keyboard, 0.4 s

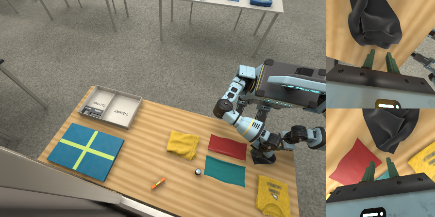R 574 1047 317, 2 100 0, 65 -1 -76, 33. L 742 1055 368, 0 100 0, 13 0 99, 32. Base. Camera 1136, -2 84 54, 100 2 0

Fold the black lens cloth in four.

R> d9 f4 s13 q16 L> a11 f2 w18 q3 z2
